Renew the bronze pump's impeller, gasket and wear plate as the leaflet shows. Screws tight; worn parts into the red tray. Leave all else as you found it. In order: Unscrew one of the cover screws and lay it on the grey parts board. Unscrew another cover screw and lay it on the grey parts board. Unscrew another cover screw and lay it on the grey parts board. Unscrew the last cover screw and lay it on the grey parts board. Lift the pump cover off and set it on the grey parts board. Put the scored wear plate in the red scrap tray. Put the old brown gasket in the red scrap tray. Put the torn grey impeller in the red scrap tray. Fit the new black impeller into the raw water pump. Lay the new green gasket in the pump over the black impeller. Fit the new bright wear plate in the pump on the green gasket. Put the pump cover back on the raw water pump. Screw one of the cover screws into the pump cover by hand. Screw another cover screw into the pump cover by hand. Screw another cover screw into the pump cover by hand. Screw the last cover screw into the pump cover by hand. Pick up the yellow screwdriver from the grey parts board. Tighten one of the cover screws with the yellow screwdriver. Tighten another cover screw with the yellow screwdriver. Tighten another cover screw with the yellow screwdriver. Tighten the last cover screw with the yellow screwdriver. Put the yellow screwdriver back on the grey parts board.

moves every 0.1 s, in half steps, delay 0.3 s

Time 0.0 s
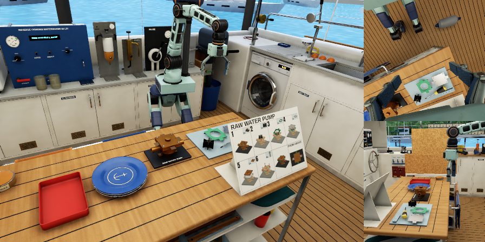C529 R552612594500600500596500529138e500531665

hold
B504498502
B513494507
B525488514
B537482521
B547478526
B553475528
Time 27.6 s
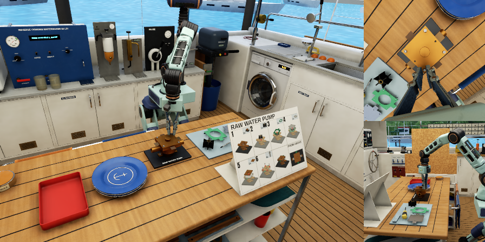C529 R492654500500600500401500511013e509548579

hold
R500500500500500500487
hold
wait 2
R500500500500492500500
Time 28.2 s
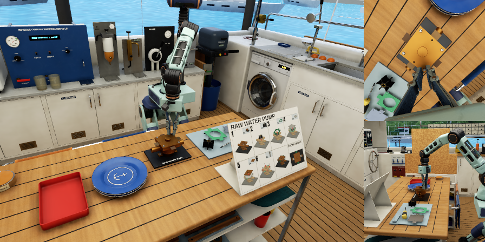C529 R492654500500600500401500512009e509548579

R500500500500450500500
R500500500500406500500
R500500500500384500500
R500500500500384500500
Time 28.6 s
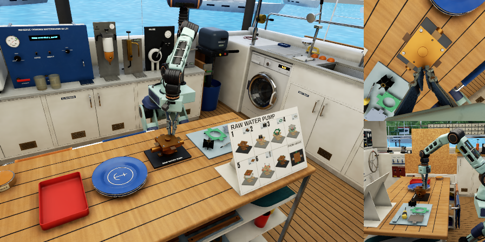C529 R492654500500600500400500506008e508548579

R500500500500382500500
R500500500500380500500
R500500500500380500500
R500500500500382500500
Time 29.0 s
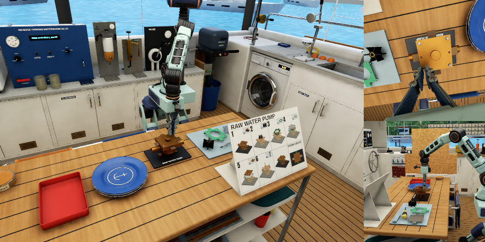C529 R492654500500600500429500429008e502546579

R500500500500382500500
R500500500500380500500
R500500502500382500500
R500500502500382500500
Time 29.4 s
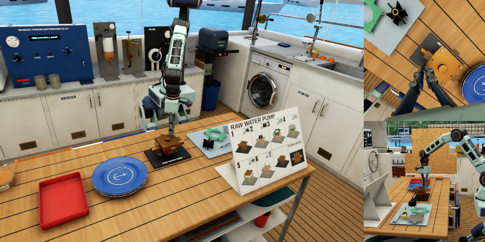C529 R492654500500600500511500401008e496545579

R500500502500382500500e468498498
R500500502500382500500
R500500502500382500500
R500500502500382502500
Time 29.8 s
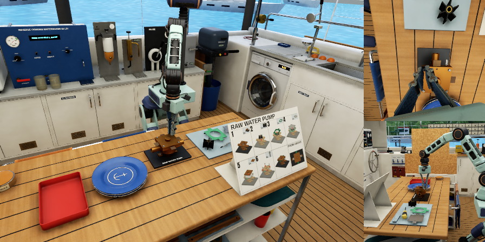C529 R492654500500600499584500446008e490544579

R500500502502382502500
R500500502502382502500
R498500502500382500500
R498500502500380500500
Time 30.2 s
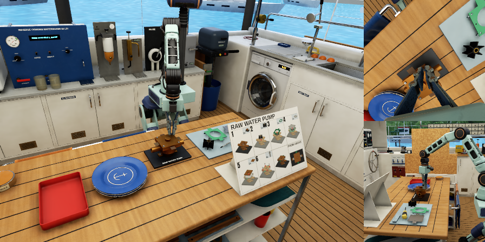C529 R492654500500600499595501531008e485544578

R498500500500382500500
R498500500500382502500
R498500500500382502500
R498500500500382502500
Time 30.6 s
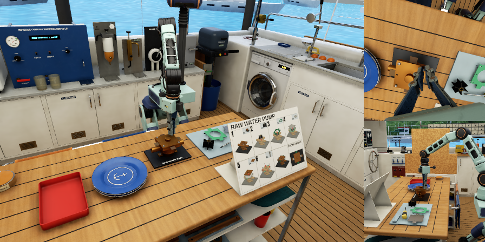C529 R492654500500600499536501593008e479545578

R498500500500382500500e464508496
R498500500500380500500
R498500500500382500500
R498500500500382502500
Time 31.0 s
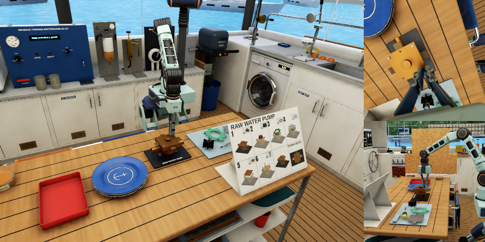C529 R492654500500600500450500586008e473546577

R498500500500380502500
R498500500500390500500e460516495
R498500500500430500500
R498500500500474500500
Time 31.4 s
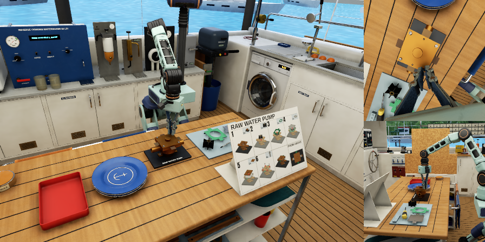C529 R492654500500600500401500516008e466548576

hold
hold
R498500500500502500510
R498500500500502500505
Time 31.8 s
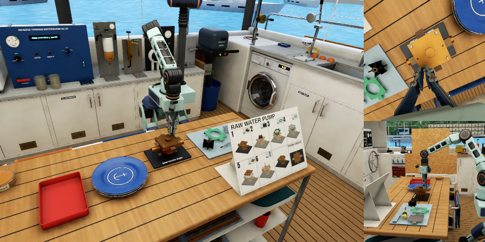C529 R492654500500600500404500473008e462550576

hold
R502500500
R502500500500510500500
R502500500500550500500
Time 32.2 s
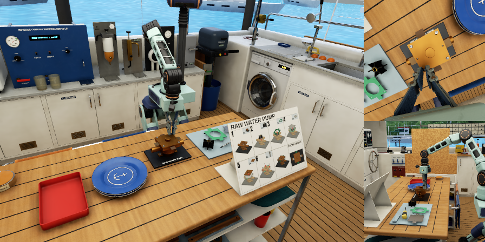C529 R491654500500600500404500474013e462550576

R502498500500594500500
R502498500500614500500
R500498500500618498500
R500500500500618498500
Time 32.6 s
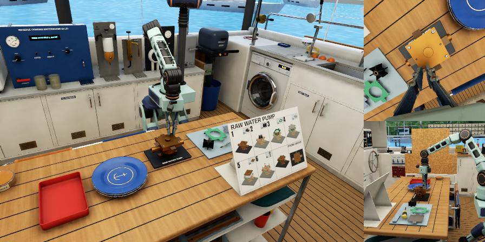C529 R492654500500600500400500499013e466549576

R500500500500618500500
R500500500500618500500
R500500500500618500500
R500500500500620500500
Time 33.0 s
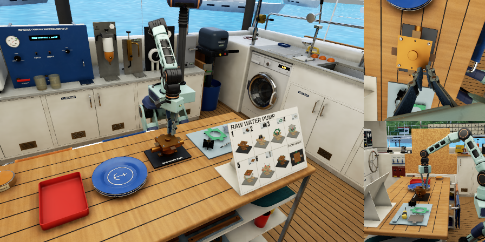C529 R492654500500600500436500577013e473546577

R502500500500616500500e520498501
R500500500500618498500
R498500500500618498500
R502500500500618500500
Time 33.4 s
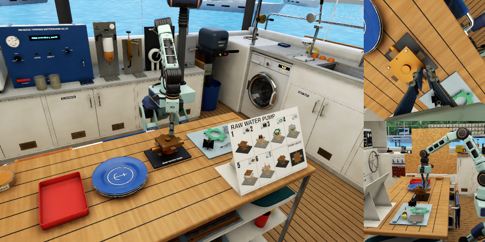C529 R492654500500600500519500598013e479545578

R502500500502618500500
R500500500500618498500
R498500500500620500500
R500500500500618500500
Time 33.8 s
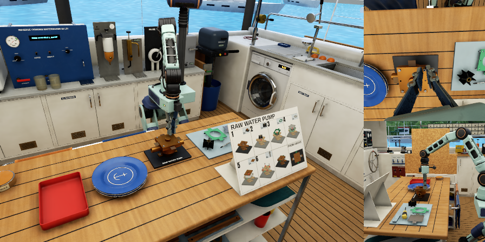C529 R492654500500600500588500547013e484545578

R502500500500620500500
R500500500500618500500
R500500500500616498500
R500502500500620498500
